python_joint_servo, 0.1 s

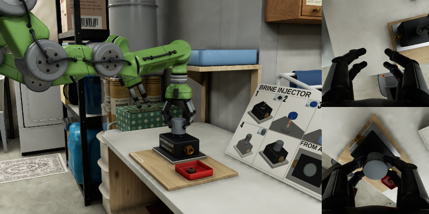R joints -18 24 53 22 138 122 -164, 604 -31 128, 0 0 -100, 76 -65 0, 35, tips 19 -26 146, 18 25 146, -18 25 146, -18 -25 146. L joints -5 -29 78 68 141 116 -136, 538 158 175, 39 -4 -92, -21 -98 -5, 42, tips 19 29 146, 18 -29 146, -18 -29 146, -18 29 146. Torso joints 740. Base. Camera 108 -1000 403, 40 90 -19, 91 -40 -1
right.servo_j([-0.308, 0.420, 0.925, 0.379, 2.406, 2.136, -2.863])
right.gripper.move(0.035)
right.move_thumb(0.019, -0.026, 0.146)
right.move_index(0.018, 0.025, 0.146)
right.move_middle(-0.018, 0.025, 0.146)
right.move_ring(-0.018, -0.025, 0.146)
left.servo_j([-0.085, -0.497, 1.368, 1.182, 2.469, 2.026, -2.378])
left.gripper.move(0.042)
left.move_thumb(0.019, 0.029, 0.146)
left.move_index(0.018, -0.029, 0.146)
left.move_middle(-0.018, -0.029, 0.146)
left.move_ring(-0.018, 0.029, 0.146)
torso.move(0.740)
base.move(0.000, 0.000, 0.000)

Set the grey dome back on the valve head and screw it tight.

right.servo_j([-0.308, 0.415, 0.900, 0.392, 2.425, 2.104, -2.845])
right.gripper.move(0.020)
right.move_thumb(0.018, -0.009, 0.140)
right.move_index(0.023, 0.000, 0.137)
right.move_middle(-0.013, 0.001, 0.137)
right.move_ring(-0.013, 0.000, 0.137)
